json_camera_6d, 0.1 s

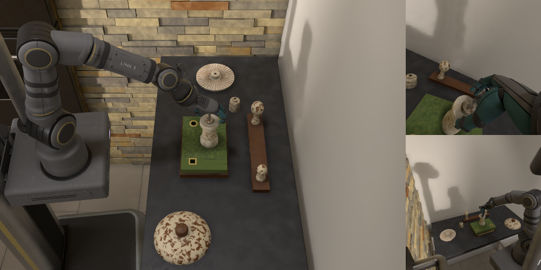R 23 -55 1277, 10 43 90, 95 24 -22, 58, tips 13 2 105, 21 73 105, 6 73 105. Base. Camera 1134, 0 -62 -79
{"arm": {"position": [0.023, -0.055, 1.277], "rotation": [0.312, -0.870, 0.381, 0.945, 0.244, -0.217], "gripper": 0.058, "thumb": [0.013, 0.002, 0.105], "index": [0.021, 0.073, 0.105], "middle": [0.006, 0.073, 0.105]}, "base": [0.000, 0.000, 0.000]}

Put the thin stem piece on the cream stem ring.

{"arm": {"position": [0.039, -0.093, 1.287], "rotation": [0.355, -0.872, 0.338, 0.928, 0.283, -0.244], "gripper": 0.053, "thumb": [0.013, 0.006, 0.105], "index": [0.020, 0.070, 0.105], "middle": [0.006, 0.070, 0.105]}, "base": [0.000, 0.000, 0.000]}
